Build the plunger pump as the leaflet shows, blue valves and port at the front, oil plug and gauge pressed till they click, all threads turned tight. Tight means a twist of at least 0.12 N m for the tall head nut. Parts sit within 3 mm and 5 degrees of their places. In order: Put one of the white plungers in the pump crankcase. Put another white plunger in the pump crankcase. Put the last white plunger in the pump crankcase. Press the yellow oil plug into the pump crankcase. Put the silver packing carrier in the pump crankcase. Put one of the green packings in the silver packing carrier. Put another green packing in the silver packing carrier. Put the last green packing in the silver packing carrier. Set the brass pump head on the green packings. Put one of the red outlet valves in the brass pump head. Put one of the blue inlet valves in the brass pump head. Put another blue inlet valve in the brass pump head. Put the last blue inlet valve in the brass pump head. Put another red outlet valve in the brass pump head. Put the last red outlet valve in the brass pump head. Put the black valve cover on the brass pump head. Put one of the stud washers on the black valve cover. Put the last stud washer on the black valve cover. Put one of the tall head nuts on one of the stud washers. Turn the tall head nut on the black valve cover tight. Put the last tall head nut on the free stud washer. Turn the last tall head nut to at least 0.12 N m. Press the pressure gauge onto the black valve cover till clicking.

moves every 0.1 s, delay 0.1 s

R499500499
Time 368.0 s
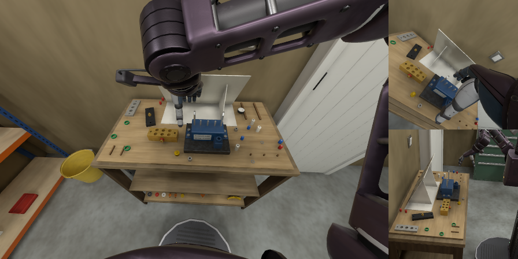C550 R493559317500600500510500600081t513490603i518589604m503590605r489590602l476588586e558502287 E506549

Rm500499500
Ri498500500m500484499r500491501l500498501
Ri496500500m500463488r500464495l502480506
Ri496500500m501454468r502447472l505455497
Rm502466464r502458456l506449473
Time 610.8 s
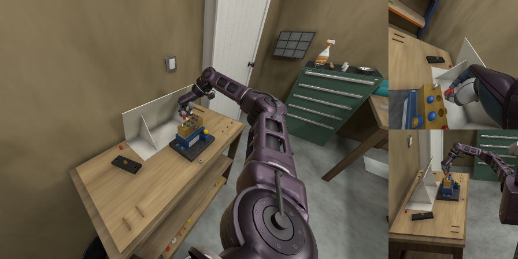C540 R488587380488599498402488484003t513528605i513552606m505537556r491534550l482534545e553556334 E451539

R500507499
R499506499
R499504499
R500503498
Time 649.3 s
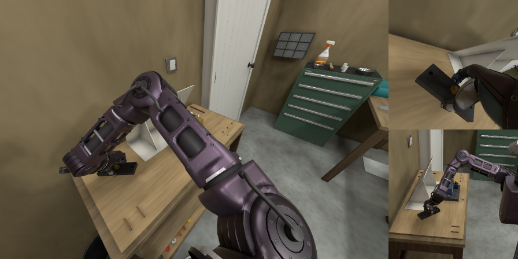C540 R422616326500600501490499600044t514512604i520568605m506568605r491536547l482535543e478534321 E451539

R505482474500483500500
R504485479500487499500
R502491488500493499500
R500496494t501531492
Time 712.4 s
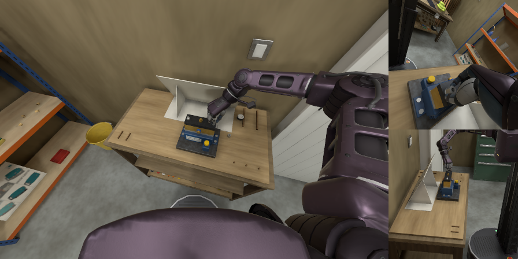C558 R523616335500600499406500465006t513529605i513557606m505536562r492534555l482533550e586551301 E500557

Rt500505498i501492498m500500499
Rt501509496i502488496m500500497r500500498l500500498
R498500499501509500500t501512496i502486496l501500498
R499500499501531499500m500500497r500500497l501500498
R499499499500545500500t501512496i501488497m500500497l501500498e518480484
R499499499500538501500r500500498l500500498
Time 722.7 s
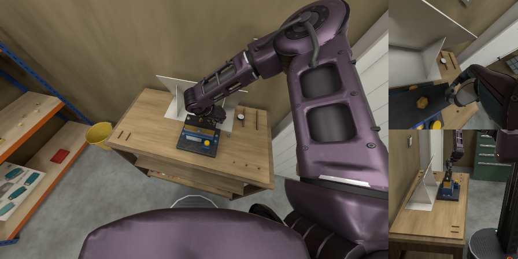C558 R522617335500600500591500541008t513526605i513556605m506537553r491536547l482535543e549529311 E500557

Rt500490499i500505500m500499506r500499503l500499503
Rt499494500i500502500m500499507r501497504l501498504
Rt499498500m500500505r500499505l501499504
R499499499500486500500m500500504l500500503e501491497
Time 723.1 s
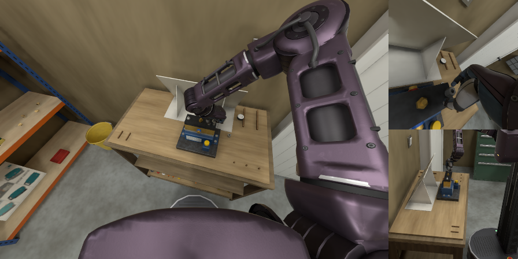C558 R522617335500600500591500541019t513517604i513561605m506536559r492534551l482533546e549529311 E500557

R500499499500463500500t500501500r500501503l500500502
R500500498500447500500r500500502e521483491
R500500497499443501500l500500501e540496490
R500500497499442501500r500500501l500500501e561515488
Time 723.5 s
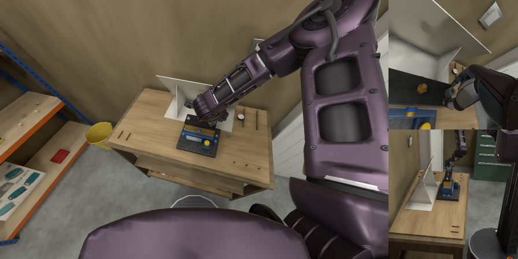C558 R522617335500600500557500582019t513517605i513561605m506536562r492534555l482533549e553525309 E500557

R500500498500443501500e575529482
R501500499501442501500e574534474
R501500499501441501500e565531469
R500499499501442500500e545520473
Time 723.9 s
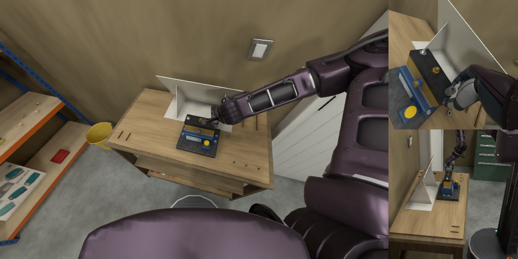C558 R522617334501600499479501598019t513518605i513561605m506536562r492534555l482533550e579533303 E500557

R499500499500443501500
R498499500500452501500e489470499
R499497503501469502500e482471504
R500498503500481501500e492488502
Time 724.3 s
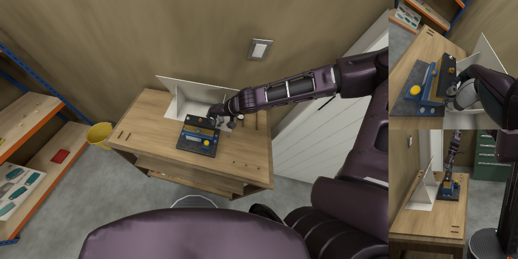C558 R522617334501600500417501556019t513518605i513561605m506536562r492534555l482533550e585529297 E500557

R501499502500485500500
R500500500501485500500e512518497
R499500499501484500500
R499499499500484500500
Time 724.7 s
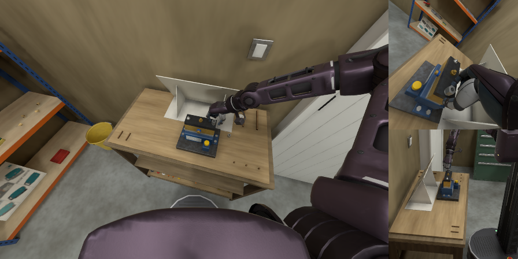C558 R523617335500600500408500540019t513518605i513561605m506536562r492534555l482533550e587532297 E500557

R499499499500482500500
R499500500500470499500
R499500500500457500500
R499499500500457501500
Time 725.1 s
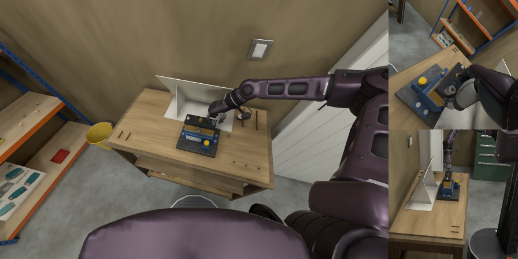C558 R523617335501600500400501506019t513518605i513561605m506536562r492534555l482533550e591544296 E500557

R499499499500466501500e486513512
R499500499500480500500
hold
hold
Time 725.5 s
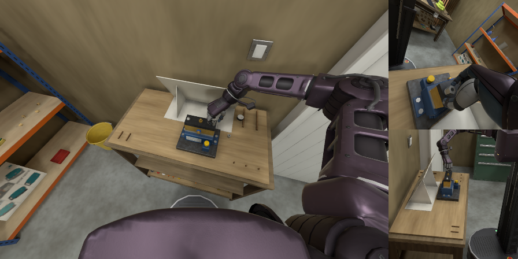C558 R523617335499600500406499465019t513518605i513561605m506536562r492534555l482533550e587552300 E500557

hold
hold
Rt500505500i500495500
hold
Rt500505500i500495500
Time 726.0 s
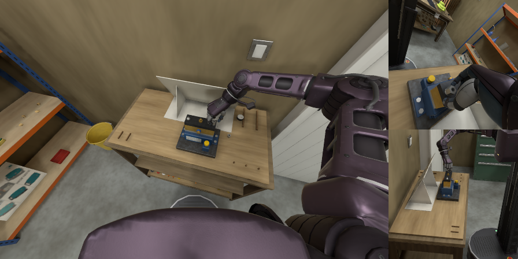C558 R523617335500600500406500465015t513520605i513559605m506536562r492534555l482533550e586552301 E500557

Rt500505500i500495500
Rt500504500i500499500
Rt500504500
Rt500504500
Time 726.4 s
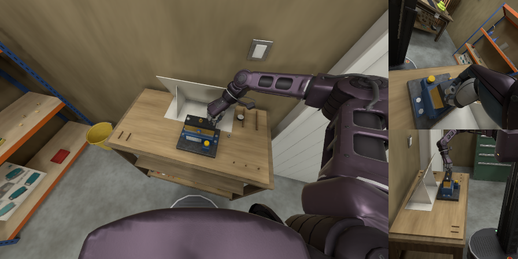C558 R523617335500600500406500465009t513525605i513556606m506536562r492534555l482533550e587552301 E500557

Rt500505500
Rt500505500
Rt500503499i500494499
Rt500507497i501489497m500500498r500500499l501500499
Rt501511496i502485496m500500497r500500497l501500498
R499500499500509499500t501512496
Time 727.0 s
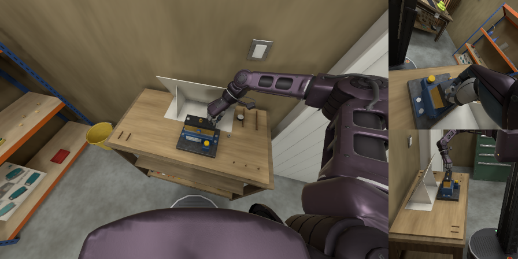C558 R523617335500600500406500465005t513529605i512556606m506536562r492534555l482533549e586552301 E500557

R499500499500531499500t502512496m500500497l500500498
R499499499501545500500r500500498l500500498e518478484
R499499498501538501500m500500497r500500498
R499499499500525501500r500500498l500500498
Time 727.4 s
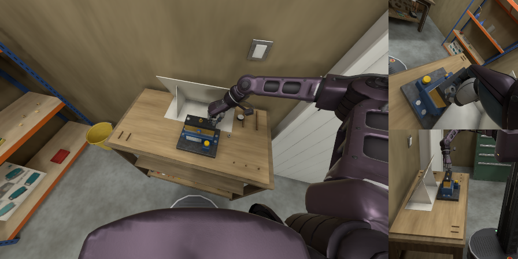C558 R523617335501600500400501500004t513529604i513555605m506536558r492534552l482533547e591548297 E500557

R499499500500519500500
R499500500500518500500t501512496m500500497r500500498l500501498
R498500499500518500500
R499500499500518500500
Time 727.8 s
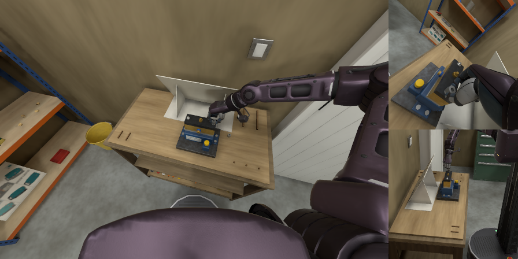C558 R523616335500600500405500532004t514529604i513555605m506536555r492534550l482534545e591539296 E500557

R499500499500518499500m500501499r500501498l500501499e483471505
R498500498499518500500
R498500498499518500500e516520494
R500499499500519500500
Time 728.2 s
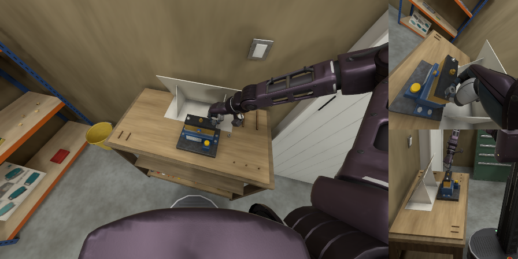C558 R523617335501600500416501554004t512528604i513554605m506537553r492535548l482535543e588532297 E500557

R499499500501519500500m500501500r500501499
R499500500501519500500
R499500500500519500500
R499500500500531499500e497516505
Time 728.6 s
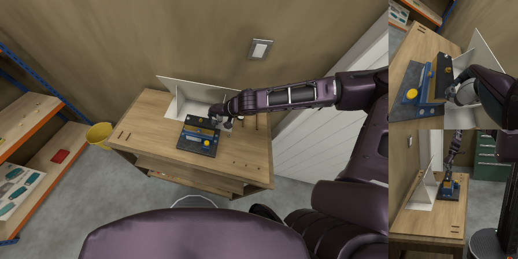C558 R522617335500600500435500576005t513529604i513554605m506538553r492536547l482535543e593543295 E500557

R499500500500548499500e486517514
R498500500500558500500e471509524
R498500500500562500500e453490532
R498500500500562500500e436469533
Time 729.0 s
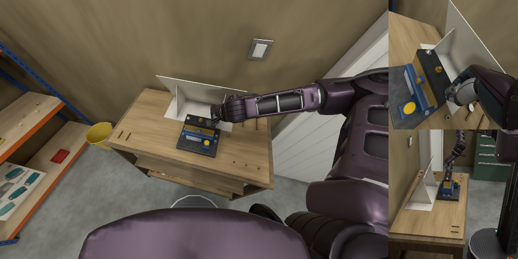C558 R522617335500600499486501599005t513529604i513554605m506538553r492536547l482535543e587547300 E500557

R499500501500562499500e424456527
R500499501500562498500e424460518
R500499501500562498500t501511497i502489497e433472510
R500499500500546498500t501505499i501495499e456485504
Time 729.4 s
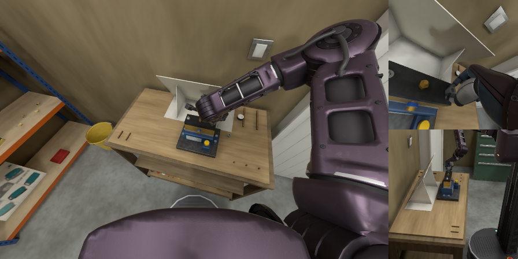C558 R522617335499600500567501575005t513529604i513554605m506538553r492536547l482535543e561533311 E500557

R500499500500523499500t500500499i500501500
Rt501498500i500503500
Rt501496500i500505500
Rt501491500i500508500m500499503r500499502l500500501
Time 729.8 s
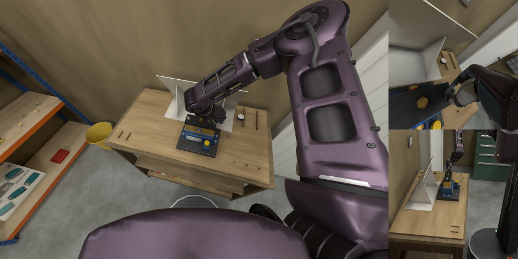C558 R522617335500600500591500541009t512525605i513556605m506538553r492536547l482535543e549529311 E500557

Rt500490500i499504500m500499506r500499505l500500503
Rt500494500m500498506r500499504l500499503
R499499499500499500500t500499500m499500505l501498504
R499499499500483500500m499500504r500500502l500499503e501490497
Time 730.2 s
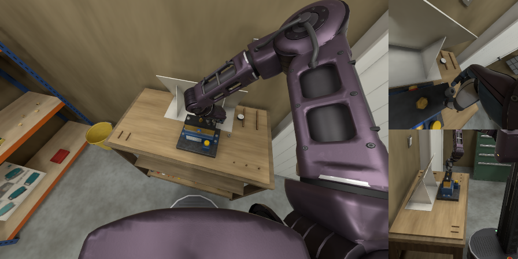C558 R522617335500600500591500541020t513517605i512561605m506537558r492534551l482535545e549529311 E500557

R500500499500462500500m500500502l500500501
R500500498500447500500m500500502r500500502l500500501e522484491
R500500497499442501500l500500501e543498490
R500499497499442501500r500500502e563516487
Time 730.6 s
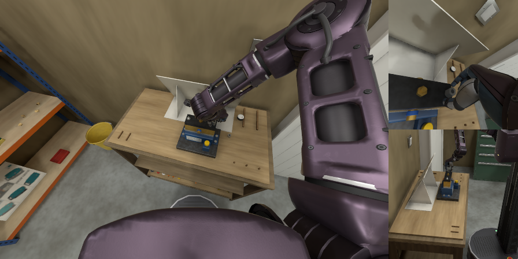C558 R522617335500600500564500577019t513518605i512561605m505536562r492534553l482534548e554525309 E500557

R500500498500442501500l500500501e575530481
R501500499501442501500r500500502l501499501e573534473
R501500499501442501500e563530469
R500499499501442500500e542518474
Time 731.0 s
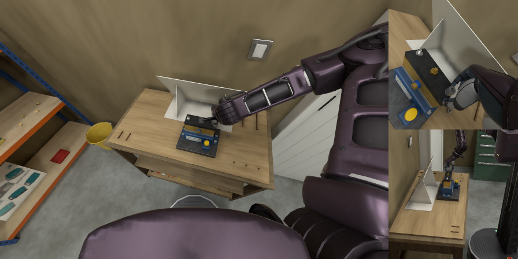C558 R522617334500600499487501599019t513518605i512561605m505536562r492534555l482533549e579534302 E500557

R499500499500443501500
R498499500500454502500e488469500
R499497503501470502500e483473504
R500498503501481500500e492489502
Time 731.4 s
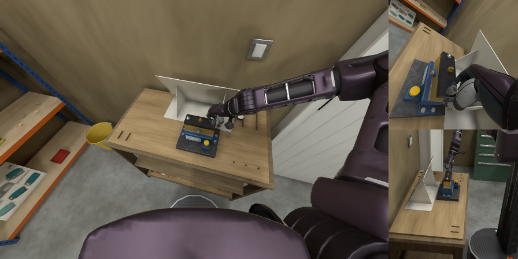C558 R522618334501600499422501562019t513518605i512561605m505536562r492534556l482533550e587532297 E500557

R501499502500485500500
R500499500500485500500e513519497
R499499499500484500500
R499500499500484500500
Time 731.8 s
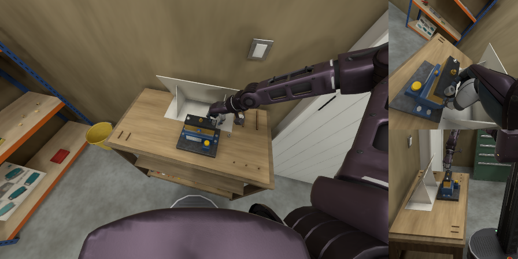C558 R523617335500600500409501542019t513518605i512561605m505536562r492534556l482533550e587532297 E500557

R499500499500481500500
R499500499500469500500
R499500500500456500500
R499499500500458501500
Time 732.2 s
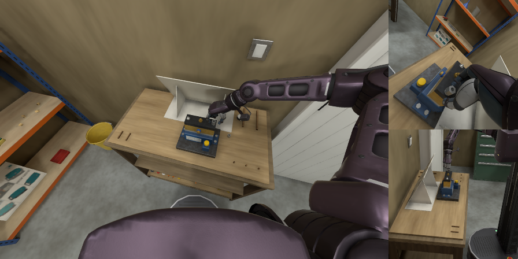C558 R523617335501600499400501504019t513518605i512561605m505536562r492534556l482533550e590549298 E500557

R498499500500468501500
R499500499500482500500
hold
R500500498501498499500
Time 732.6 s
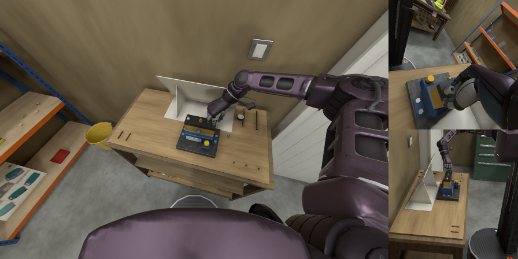C558 R523617335500600499406499466019t513518605i512561605m505536562r492534556l482533550e587553300 E500557

R499499499
R499499499500500500500e500497501
Re499498500
hold
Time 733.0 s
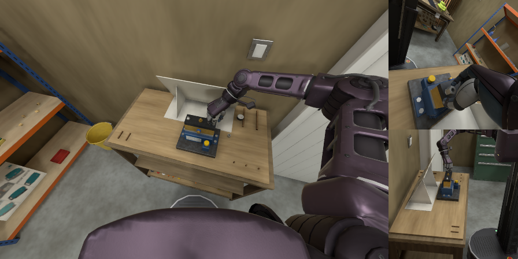C558 R523617335500600500406500465019t513518605i512561605m505536562r492534556l482533550e586552301 E500557

hold
Rt500506500i500494500
hold
Rt500506500i500494500
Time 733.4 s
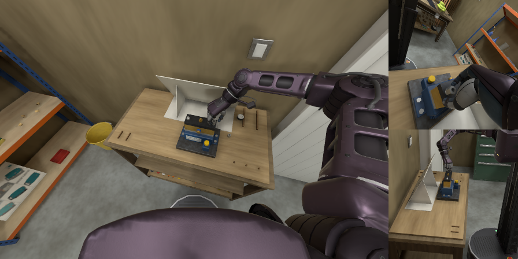C558 R523617335500600500406500465014t513520605i512558606m505536562r492534556l482533550e586552301 E500557

Rt500505500i500498500
Rt500504500
Rt500505500
Rt500505500
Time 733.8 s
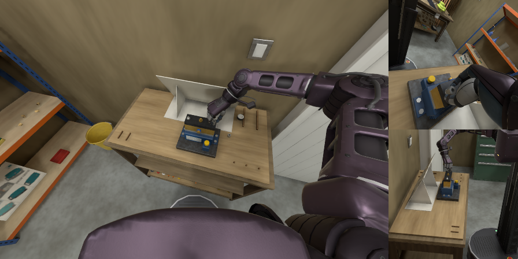C558 R523617335500600500406500465008t513526605i512557606m505536562r492534556l482533550e587552301 E500557

Rt499505500
Rt500504498i501493498
Rt501508497i502488497m500500498r500500498l500500498
Rt501511496i502485496m500500497
Rr500500497
R499500500500511500500t501511496m500500497l501500498
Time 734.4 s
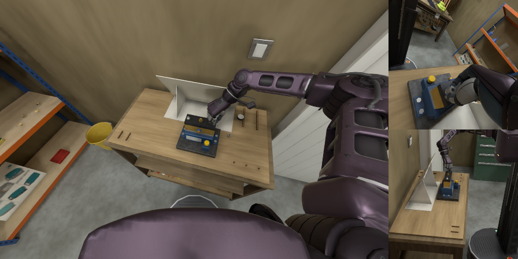C558 R523617335500600500406500465004t513529605i513555605m505536560r492534554l482533548e587552301 E500557

R499500500501534499500r499500498e516487487
R499500499501545500500t501512496m500500497r499500498l501500498
R499499498500537501500i502486496r500500498l500500498
R499500499500525501500m500500497r500500498e503481495
